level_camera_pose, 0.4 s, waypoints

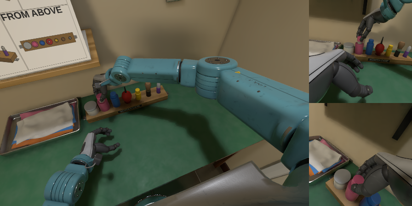R -240 483 406, -32 92 -22, -62 -3 79, 24, tips 15 27 124, 21 65 126, 4 66 126. L -165 531 231, 58 67 47, 63 0 -78, 52, tips 15 -14 124, 21 -81 126, 4 -80 125. Base. Head -20 53. Camera 1365, 0 80 61, 100 0 0
R440621352468592478438497579024t500500500i500500500m500500500 L459633308558567547563500422052t500500500i500500500m500500500 B500500500 E500500

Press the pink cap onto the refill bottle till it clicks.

R440623352468592478438497579009t502516496i499490497m500494498
